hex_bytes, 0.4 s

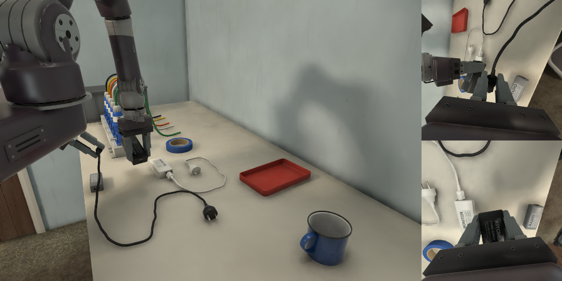R -238 369 789, 0 100 -5, -79 -3 -61, 50. L -342 325 731, 70 70 16, -61 70 -37, 21. Camera 465, -1 38 93, 100 1 0

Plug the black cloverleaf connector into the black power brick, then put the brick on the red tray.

88B71F7B397A7094CE9498F26DF871A08A06730FFF
